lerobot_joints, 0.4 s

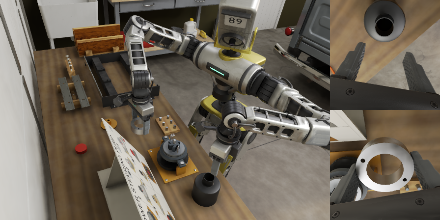R joints 117 17 -117 88 -63 75 -112, 465 -58 145, 1 0 -100, -12 -99 0, 75. L joints 112 63 -99 111 103 -97 -29, 400 280 182, 0 1 -100, -97 -23 0, 58. Torso joints 394. Base. Camera 913 547 828, -54 -57 -63, -76 65 6
{"right_j1.pos": 116.9, "right_j2.pos": 17.4, "right_j3.pos": -116.6, "right_j4.pos": 88.1, "right_j5.pos": -63.2, "right_j6.pos": 74.6, "right_j7.pos": -112.3, "right_grip.pos": 68, "left_j1.pos": 112.5, "left_j2.pos": 62.6, "left_j3.pos": -99.3, "left_j4.pos": 110.5, "left_j5.pos": 103.1, "left_j6.pos": -96.9, "left_j7.pos": -28.6, "left_grip.pos": 53, "t1.pos": 393.6, "forward.pos": 0.0, "left.pos": 0.0, "turn_left.pos": 0.0}

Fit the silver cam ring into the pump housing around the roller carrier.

{"right_j1.pos": 117.0, "right_j2.pos": 4.1, "right_j3.pos": -109.2, "right_j4.pos": 86.1, "right_j5.pos": -61.2, "right_j6.pos": 76.7, "right_j7.pos": -121.0, "right_grip.pos": 64, "left_j1.pos": 112.6, "left_j2.pos": 62.6, "left_j3.pos": -99.2, "left_j4.pos": 110.6, "left_j5.pos": 103.2, "left_j6.pos": -97.0, "left_j7.pos": -28.5, "left_grip.pos": 53, "t1.pos": 392.5, "forward.pos": -0.1, "left.pos": 0.0, "turn_left.pos": 0.0}
